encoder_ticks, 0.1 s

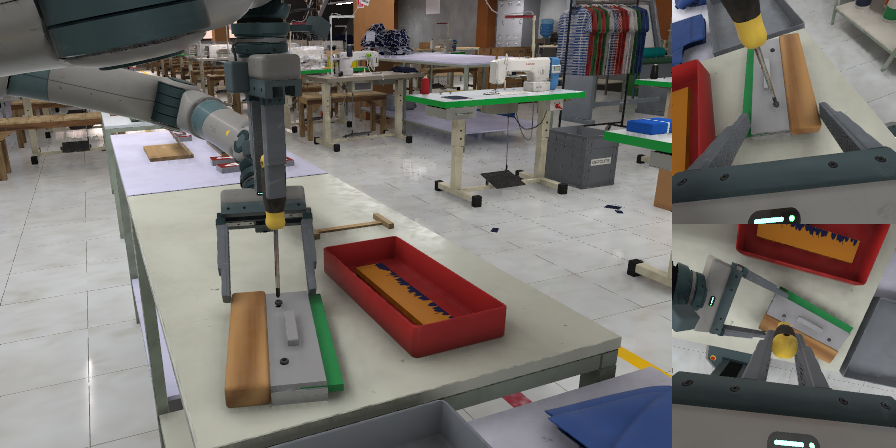R joints 99 47 -88 114 -81 95 -121, 546 -233 198, 0 0 -100, 14 -99 0, 31. L joints 74 14 -92 91 -78 40 -39, 545 -199 36, -15 -75 -64, -98 20 0, 111. Torso joints 707. Base. Camera 384 -969 389, 31 90 -31, 94 -33 -2
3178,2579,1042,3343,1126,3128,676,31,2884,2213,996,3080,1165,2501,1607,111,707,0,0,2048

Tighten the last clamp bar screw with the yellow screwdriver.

3170,2582,1043,3344,1120,3126,436,0,2886,2213,996,3082,1163,2500,1611,107,706,0,0,2048
